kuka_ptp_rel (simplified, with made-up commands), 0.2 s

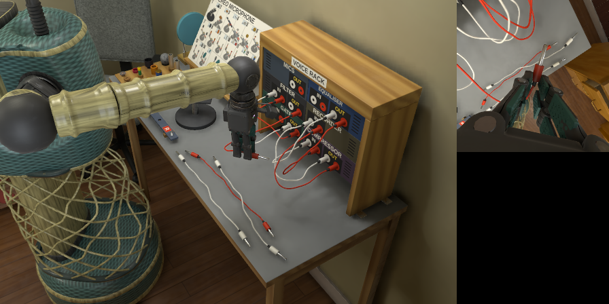R joints 136 48 50 104 -63 -81 57, 715 -285 1046, 2 0 -100, -23 -97 0, 13. Torso joints 530. Camera 834 -1209 1827, -13 75 -65, 99 15 -3

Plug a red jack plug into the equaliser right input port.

PTP_REL {A1 -0.60, A2 -1.60, A3 4.04, A4 -4.09, A5 1.51, A6 -3.92, A7 -16.52}
GRIP(0.4)
